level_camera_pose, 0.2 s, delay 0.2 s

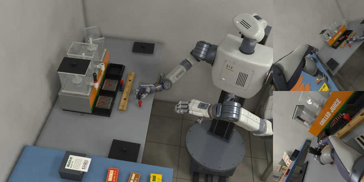R 27 1442 1305, -42 -5 -90, -90 7 42, 13, tips 15 31 125, 24 59 126, 7 59 125, -10 43 56, -22 42 51. L 244 1069 859, -31 93 19, 80 36 -48, 96, tips 15 12 123, 21 -106 124, 4 -106 125, -13 -107 122, -28 -104 102. Base. Camera 1527, 0 73 68, 100 -1 0
R507861576458495410410507542013t500500500i500500500m500500500r500500500l500500500 L561767465469593519580536452096t500500500i500500500m500500500r500500500l500500500 B500500500

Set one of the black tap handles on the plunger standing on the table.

R508861575458494410409506542000t502514496i498491497m499495498r500499500l501500500
